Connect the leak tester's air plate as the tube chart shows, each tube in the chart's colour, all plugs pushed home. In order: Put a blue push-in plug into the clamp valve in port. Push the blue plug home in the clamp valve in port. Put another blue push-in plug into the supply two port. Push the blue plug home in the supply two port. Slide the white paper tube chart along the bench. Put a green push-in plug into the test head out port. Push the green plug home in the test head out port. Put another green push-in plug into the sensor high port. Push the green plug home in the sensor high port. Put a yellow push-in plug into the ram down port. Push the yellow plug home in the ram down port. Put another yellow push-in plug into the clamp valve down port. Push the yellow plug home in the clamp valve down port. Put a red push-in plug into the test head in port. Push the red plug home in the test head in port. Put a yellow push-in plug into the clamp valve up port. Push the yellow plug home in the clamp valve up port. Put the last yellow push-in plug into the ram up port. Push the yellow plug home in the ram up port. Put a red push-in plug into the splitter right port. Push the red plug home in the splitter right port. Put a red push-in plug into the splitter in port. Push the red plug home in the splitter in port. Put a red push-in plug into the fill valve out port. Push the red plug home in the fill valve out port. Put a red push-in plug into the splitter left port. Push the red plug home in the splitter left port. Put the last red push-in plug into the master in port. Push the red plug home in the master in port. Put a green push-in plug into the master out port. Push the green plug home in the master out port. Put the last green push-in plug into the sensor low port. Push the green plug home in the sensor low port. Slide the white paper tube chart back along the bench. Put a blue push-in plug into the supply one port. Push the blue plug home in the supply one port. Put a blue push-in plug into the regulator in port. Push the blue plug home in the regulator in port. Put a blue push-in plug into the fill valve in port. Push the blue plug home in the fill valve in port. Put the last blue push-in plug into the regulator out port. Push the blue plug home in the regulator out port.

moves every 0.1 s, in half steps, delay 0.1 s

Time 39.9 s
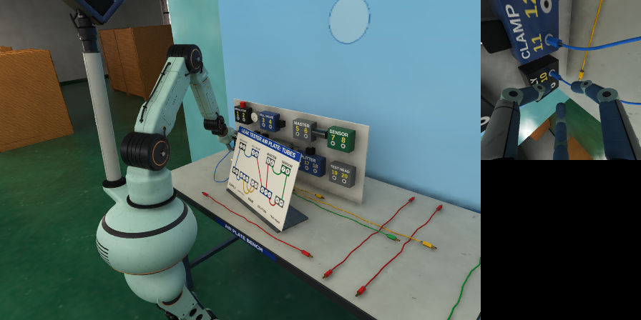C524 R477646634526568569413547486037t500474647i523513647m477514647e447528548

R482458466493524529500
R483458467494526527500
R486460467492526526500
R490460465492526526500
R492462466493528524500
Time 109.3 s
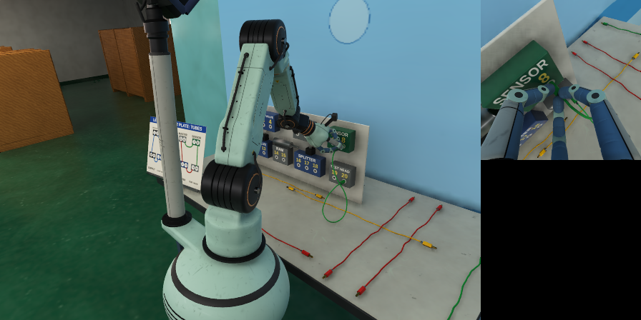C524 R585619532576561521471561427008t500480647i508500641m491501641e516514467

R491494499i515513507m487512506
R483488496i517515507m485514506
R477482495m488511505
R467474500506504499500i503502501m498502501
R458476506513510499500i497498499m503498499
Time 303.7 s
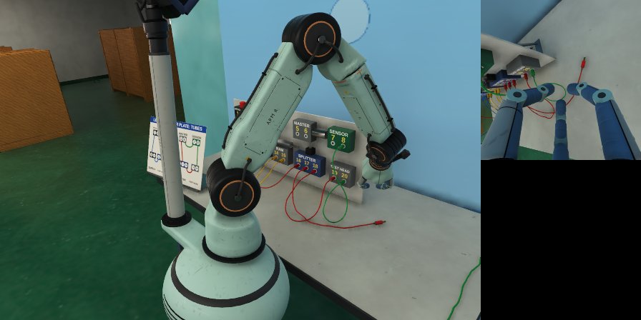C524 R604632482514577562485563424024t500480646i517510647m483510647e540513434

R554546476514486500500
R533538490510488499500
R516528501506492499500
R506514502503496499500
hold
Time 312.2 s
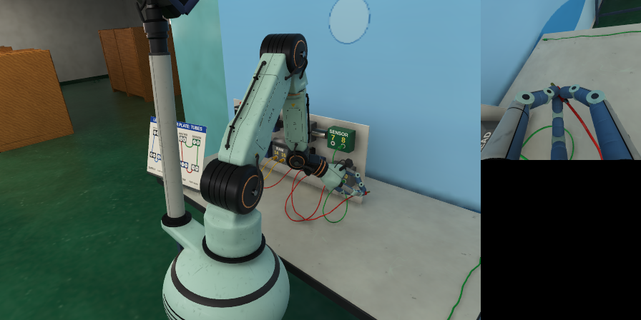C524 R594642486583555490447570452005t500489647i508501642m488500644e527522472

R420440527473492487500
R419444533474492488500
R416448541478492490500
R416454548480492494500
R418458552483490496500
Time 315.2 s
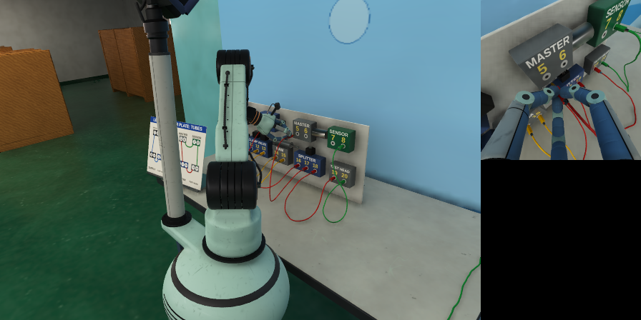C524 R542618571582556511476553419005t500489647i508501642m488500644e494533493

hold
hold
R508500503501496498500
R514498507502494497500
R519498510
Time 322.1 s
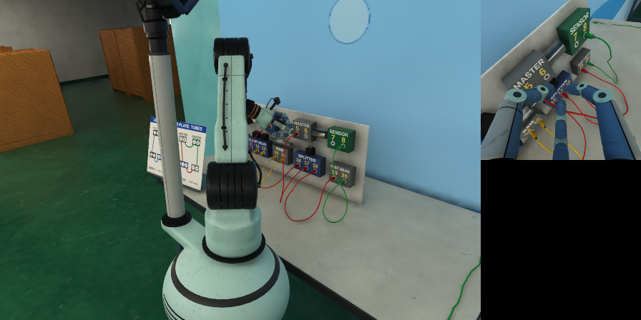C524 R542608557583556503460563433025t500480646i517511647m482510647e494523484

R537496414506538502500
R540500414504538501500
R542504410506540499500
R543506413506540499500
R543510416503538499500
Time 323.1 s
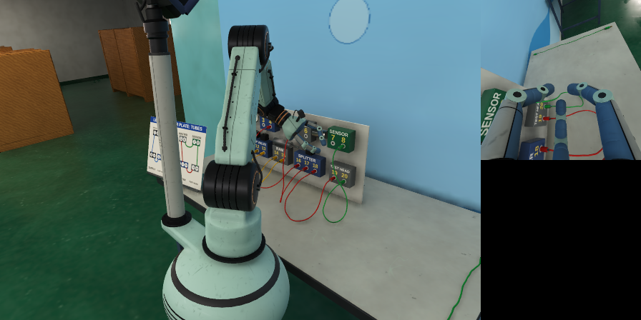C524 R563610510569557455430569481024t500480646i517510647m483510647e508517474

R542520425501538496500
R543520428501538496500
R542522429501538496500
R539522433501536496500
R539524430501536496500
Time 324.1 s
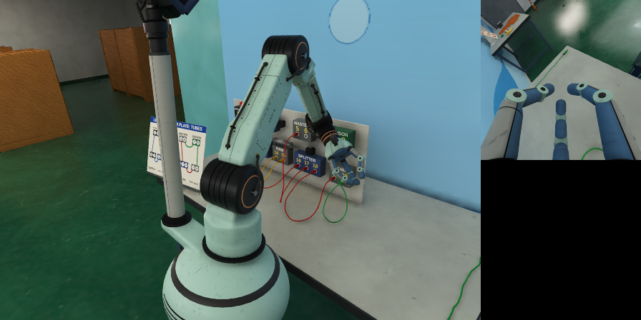C524 R584622471528554420440575530024t500480646i517510647m483510647e532525472

R537528433502536494500
R537528436501536491500
R538528434501536491500
R538530434503536492500
R537532433503536492500
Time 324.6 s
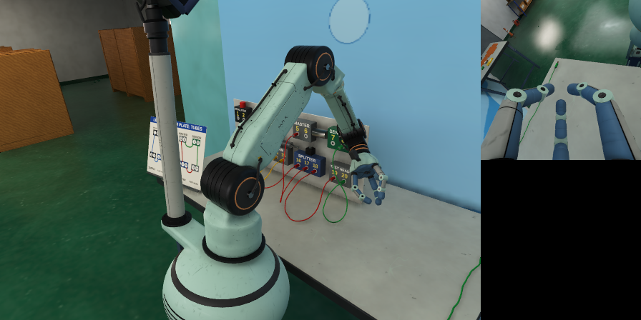C524 R594630453503554416459577548024t500480646i517510647m483510647e547532467

R537532433502536489500
R537532433502534489500
R538532432502534489500
R535534432503534488500
R536536430503536488500
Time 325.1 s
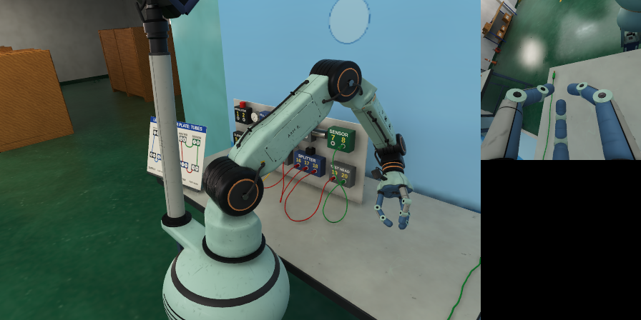C524 R604639435479557420484579560024t500480646i517510647m483510647e562541457

R536538430502534487500
R536540428503534485500
R536540428503534485500
R534542427503534485500
R532546425503534485500
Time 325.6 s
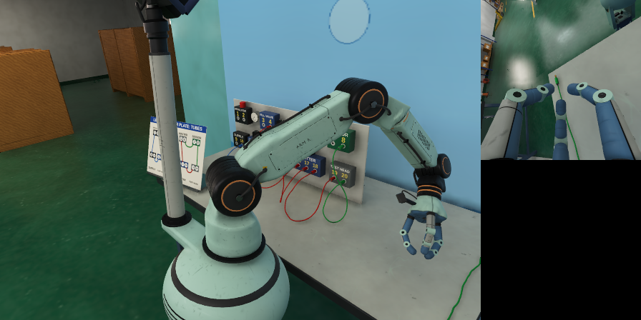C524 R613649417462562432515577562024t500480646i517510647m483510647e574552444

R531548427501532484500
R528550428501532484500
R523548436500528486500
R515542445500524488500
R506534466500518493500
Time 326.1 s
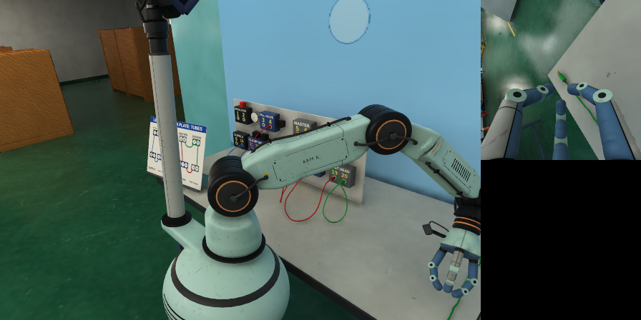C524 R621662398452569446543572554024t500480646i517510647m483510647e582566428

R500524478501512496500
R499514490499506497500
hold
R500500500
hold
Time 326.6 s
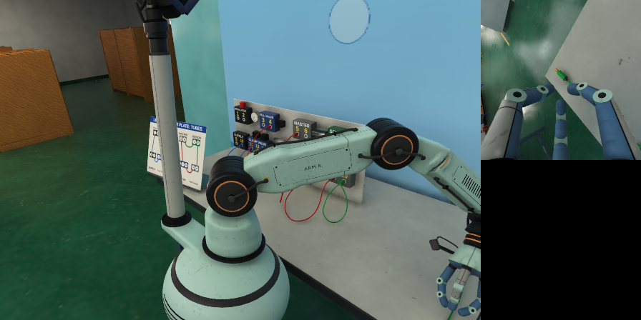C524 R621668392449571451551571549024t500480646i517510647m483510647e583572423

R498502499
R485518490
R473534480
R467542474
R465544473
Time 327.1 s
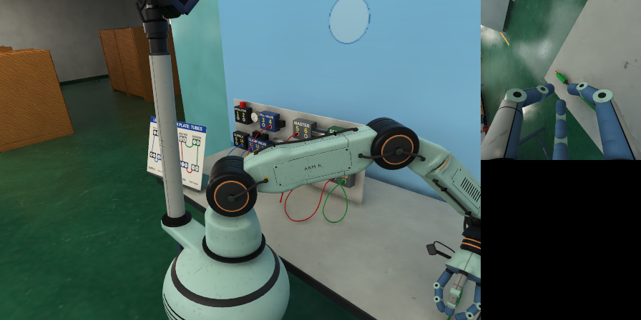C524 R619672390449571451551571549024t500480646i517510647m483510647e583571422

R472536477500498500500
R479526484
R490512493
R497504498
Ri501501501
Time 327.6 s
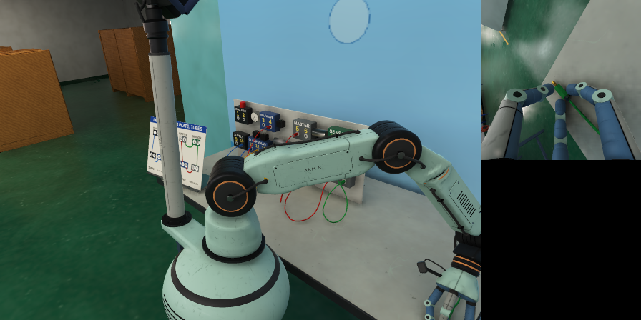C524 R612679385450571450551571549023t500480646i516509646m483509646e584572420

hold
Rt500509501i491495501m509496501
Ri482490492m519490491
Rt500507500i484492492m517491491
Ri488497494m512497494
Ri490501496m510501496
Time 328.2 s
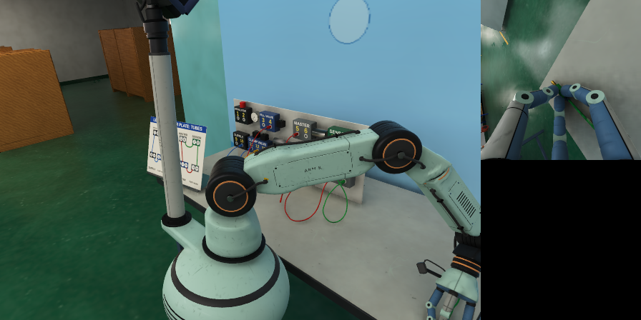C524 R612680385450571450551571549006t500488647i510502645m490502645e584572420

hold
Rm509500496
hold
hold
hold
R500492500
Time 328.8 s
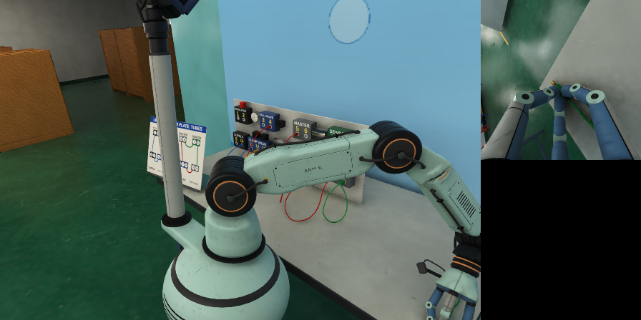C524 R612680385450571450551571549006t500488647i510503645m490503645e584572420

R500480500
R500466500
R500460500
R500474500
hold
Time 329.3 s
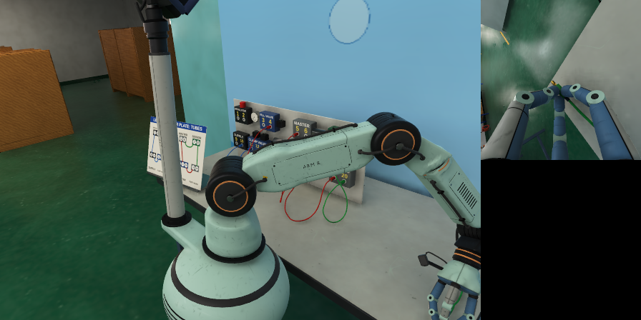C524 R612673385450571450551571549006t500488647i510503645m490503645e582567420

hold
hold
R499480502
R495456504501496498500
R487434508501492498500
R479420517500490500500
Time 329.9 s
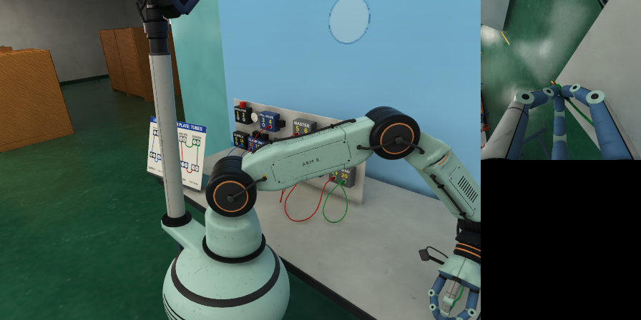C524 R612668385451571450550570550006t500488647i510503645m490503645e581562420

R470412528502486501500
R459410537502482504500
R451412545502478504500
R447418551502476504500
R444424556504472505500
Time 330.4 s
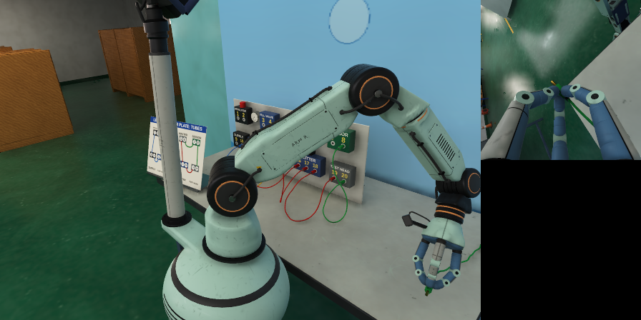C524 R603645393458572444542570558006t500488647i510503645m490503645e568537427

R441430561506470506500
R441436564507466504500
R443442565508464503500
R446450565508464503500
R448456564509464504500
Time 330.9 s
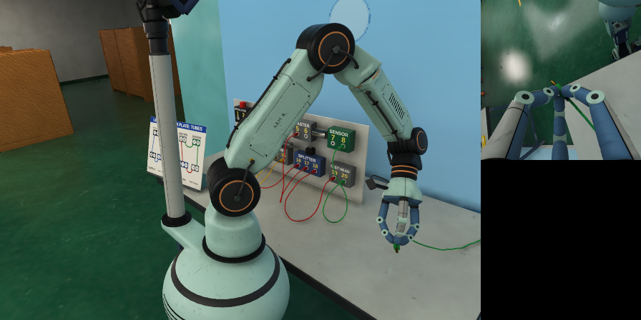C524 R588627409475574438520567571006t500488647i510503645m490503645e545516436

R453464560511466502500
R455468557509464501500
R460472553509464501500
R463476552509464501500
R463478552509464501500
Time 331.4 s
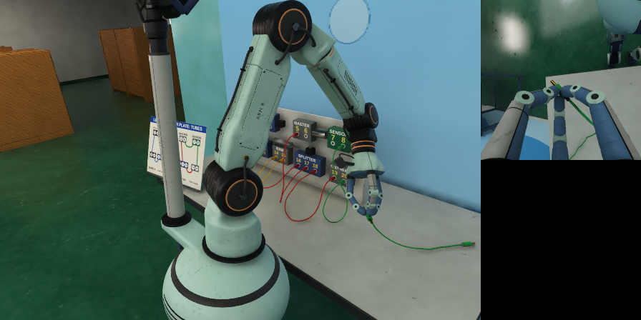C524 R576617425496579439493561579006t500488647i510503645m490503645e523505437

R466480552509464501500
R467482550507464500500
R469484547508464498500
R472486546508464498500
R472486546507462500500
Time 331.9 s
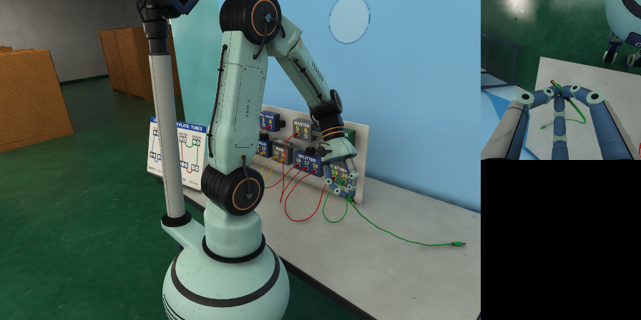C524 R567612439517583446467556576006t500488647i510503645m490503645e507500432

R474488547507462500500
R474490547507462500500
R475490546506464499500
R475490546506464499500
R476492547506462499500
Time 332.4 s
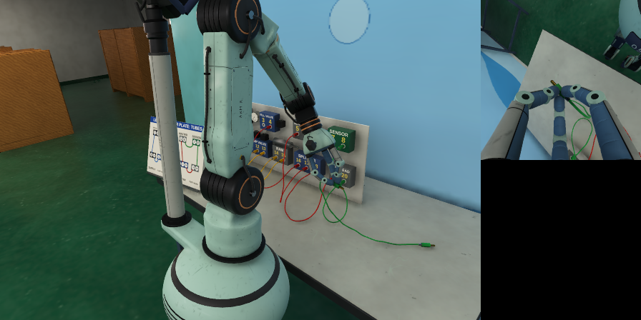C524 R560608452534585460442552563006t500488647i510503645m490503645e497498425

R478494545504462498500
R478494548504462498500
R478494548504464498500
R480496549502462497500
R479496551502462497500
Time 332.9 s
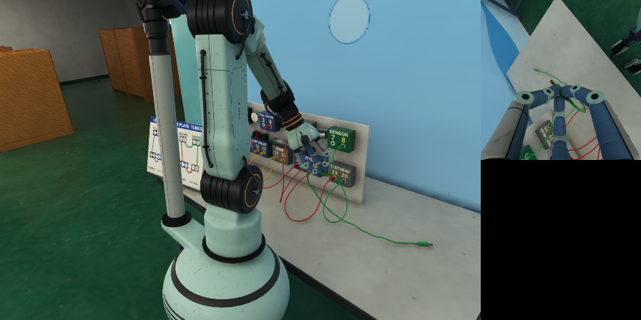C524 R554607465547585478425552541006t500488647i510503645m490503645e494498418

R479496553502462497500
R479496553502462497500
R480498556501462496500
R482500557502464494500
R483502563502462494500
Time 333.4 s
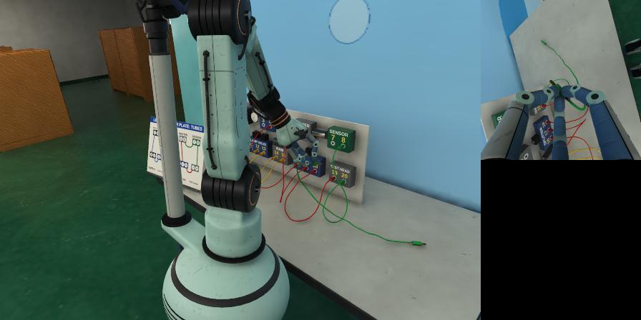C524 R549605480555583497418555513006t500488647i510503645m490503645e494498417

R482502564499462494500
R483502570499462494500
R485502574500464493500
R484504583500462493500
R485508588500462493500
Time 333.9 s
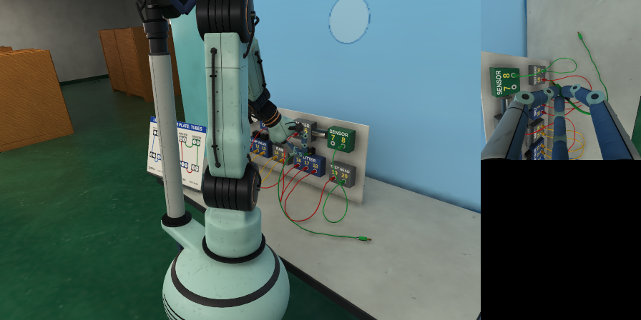C524 R544606499558580516422560484006t500488647i510503645m490503645e497498424

R489510593502464494500
R492512600502464494500
R496514605502468494500
R502516606502472494500
R508518604503476495500
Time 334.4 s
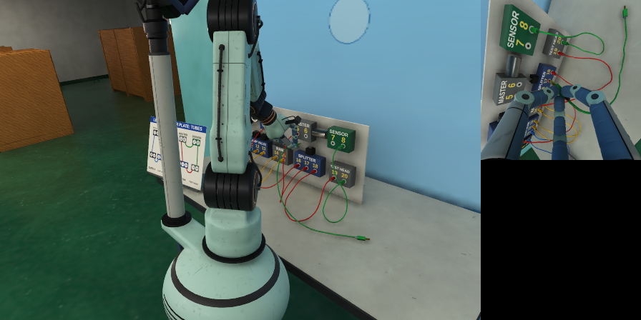C524 R541609525554576535435564460006t500488647i510503645m490503645e499501441

R516520604502480497500
R526524599502484497500
R533526591504490498500
R535522574504494498500
R535516549504498498500
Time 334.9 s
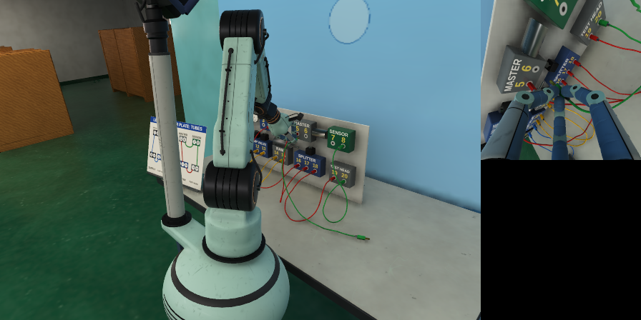C524 R545615553550574544445567450006t500488647i510503645m490503645e504509462

R525510528
R515504514
hold
R503500502
R502500501501500498500
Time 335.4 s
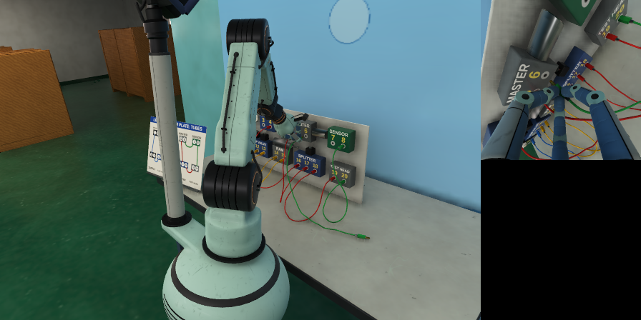C524 R550618560550573546446568451006t500488647i510503645m490503645e507513468

hold
hold
R510498507493500507500
R520496518488500511500
R520496520492500509500
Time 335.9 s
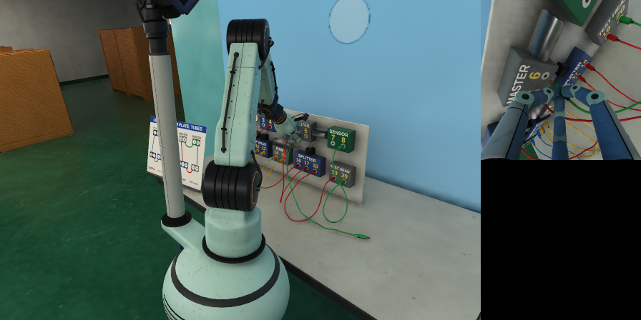C524 R551618561549575544445567450006t500488647i510503645m490503645e507513469

R515498517
R513498513
R514498512
R514498512
R512500510
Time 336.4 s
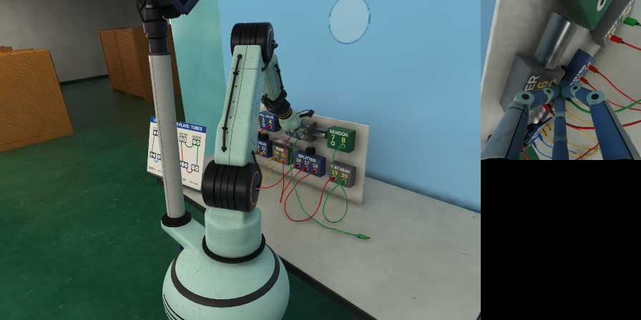C524 R555617565546578541442562447006t500488647i510505645m490505645e510516471

hold
R504500505
hold
hold
hold
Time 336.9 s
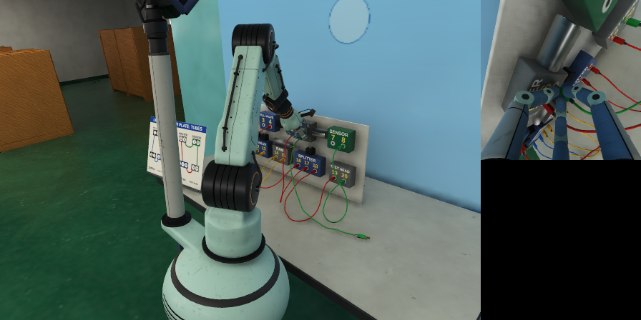C524 R556617566546578541442562447007t500488647i510506646m490506646e510516472

Ri490494495m509494496
Ri486491493m514491493
R505500503
Rm514494493
Ri486495493
hold
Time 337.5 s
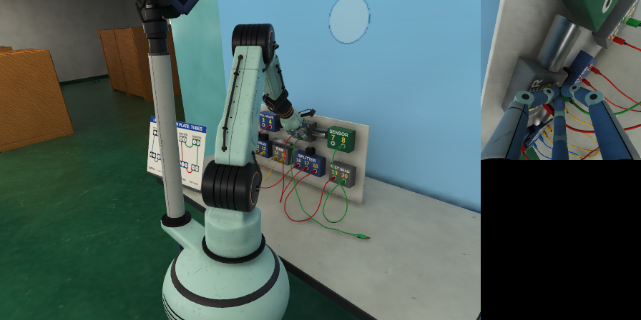C524 R556617566546578541442562447005t500488647i510503646m490503646e510516472

hold
hold
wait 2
R504502505
R506502506
R507500507
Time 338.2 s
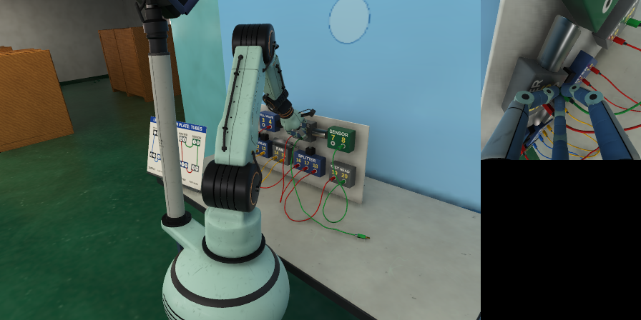C524 R556617566546578541442562447005t500488647i510503646m490503646e510516472

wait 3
Ri487496493m513496493
Ri493498497m506498497
R502500501i501500500m499500500
R498500499504500498500t500497500i502501500m498501500
R496500495505500496500t500495500i504502500m496502500
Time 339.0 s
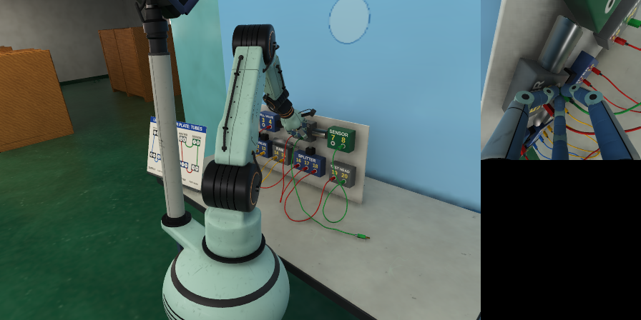C524 R557617567546578541442562447005t500488647i510503646m490503646e510517473

R492502490505500492500t500494500i507505500m494505500
R485504486508500491500i505506500m495506500
R484506487508500491500m497504500
R488506492507500493500t500499500
R495504497
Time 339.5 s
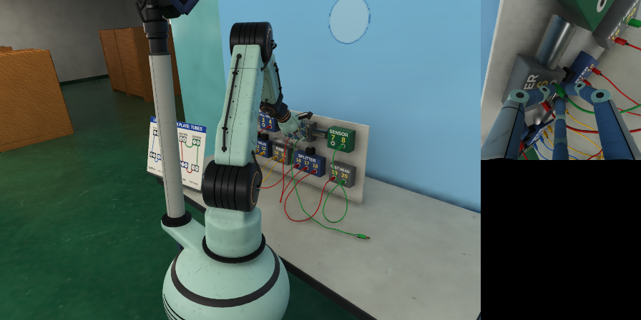C524 R555618564551572546446569451020t500482647i516508646m484509646e508515471

R498502499
hold
hold
Ri482490493m518490493
Ri478488486m522488486
Ri479488485m521489485
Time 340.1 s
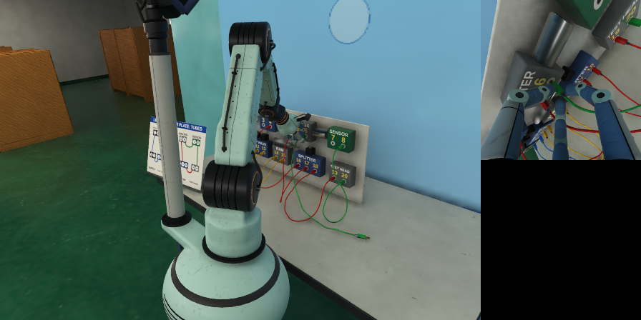C524 R554618564552571547448571453016t500482647i513507645m487507645e508515471

Ri479490484m521490484
Ri478494484m521493485
Ri477495484
Rm522494485
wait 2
R507500507
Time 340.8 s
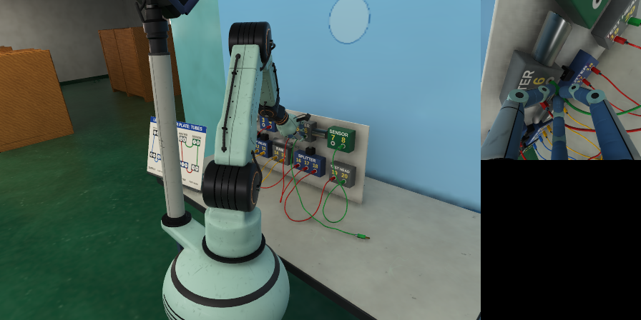C524 R554619564552571547447570452008t500482647i508500642m491500642e508515471

R512502510
R519504515
R526504519
R525502521
R522500517
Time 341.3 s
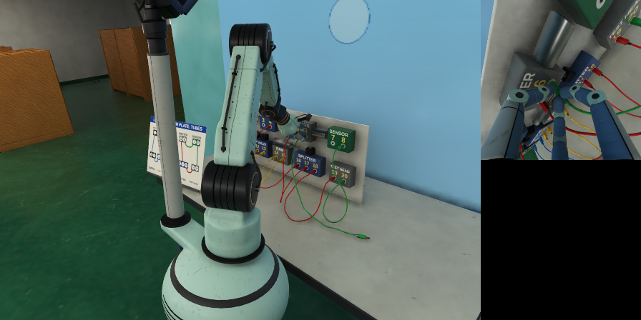C524 R555619565552571547447570452008t500482647i508502642m491502642e509516472

R521500519
R518500517
R509504508
R500506500
R498504499
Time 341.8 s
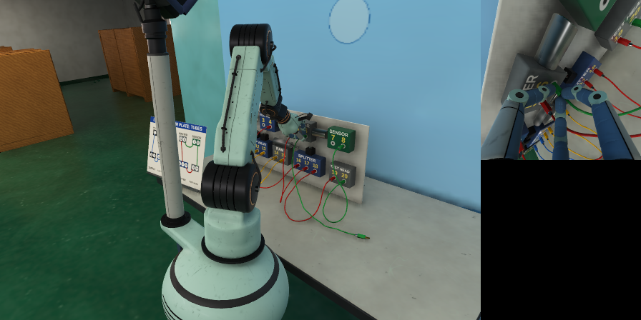C524 R555619565552571547447570452009t500482647i508504642m491504642e509516472

hold
hold
R503496499t500499500i498504500m502504500
R499492497t500498500i512511506m489511506
R491486492i514513507m487513506
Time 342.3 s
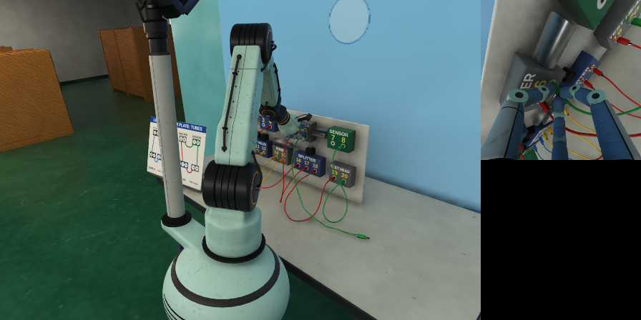C524 R555619565552571547448571452009t500481647i508503642m491503643e509516472

R485480483i514510505m487512505
R485470471501504498500i503502501m497502501
R492468457503508499500t500501500i498497499m502497499
R508468436502514501500
R527474419500520500500i497498499m503498499
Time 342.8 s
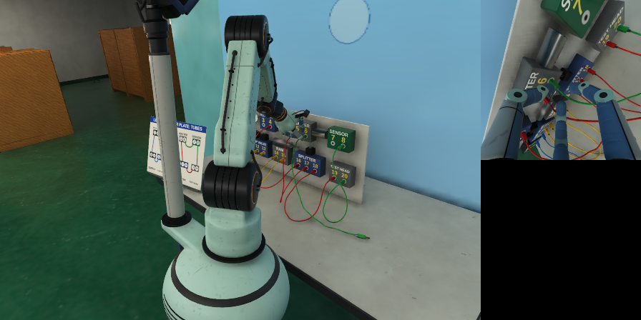C524 R553612557554570546446572456028t500480647i519512647m481512647e506511465

R537482412498524499500
R540490409497526501500
R543496409497528501500
R547502411496530499500
R547510411496532499500
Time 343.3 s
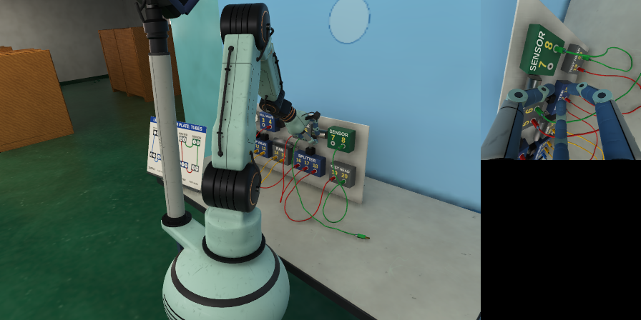C524 R563608532563570532437571468024t500480647i517510647m483511647e506505452

R545516413496532499500
R544522414494534501500
R542528418494536501500
R539538423493536503500
R536546428493536503500
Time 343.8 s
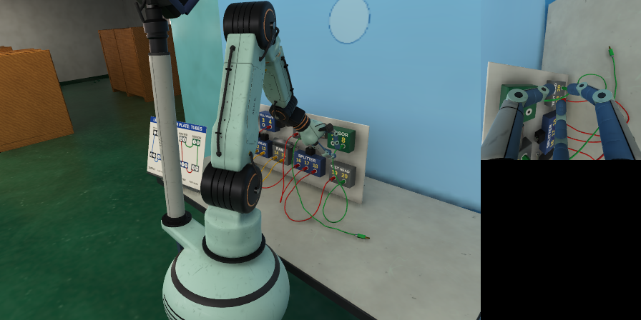C524 R576614509569572508429570486024t500480647i517510647m483510647e508504449

R533554435493536503500
R530562440492536502500
R524574449489536502500
R519584460489534502500
R514592471489530502500
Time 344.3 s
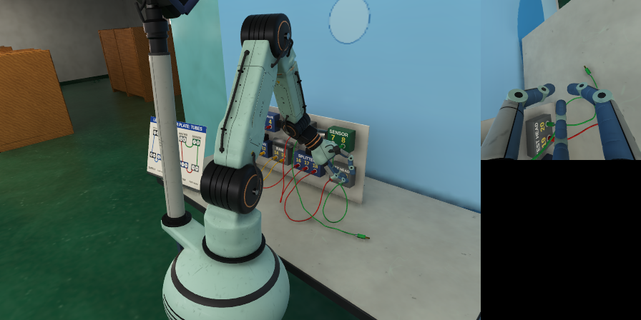C524 R583631492565573480426567505024t500480647i517510647m483510647e518511460

R509598479490528501500
R504600491491524499500
R501602498493520500500
R501588503493516500500
R501574503496514499500
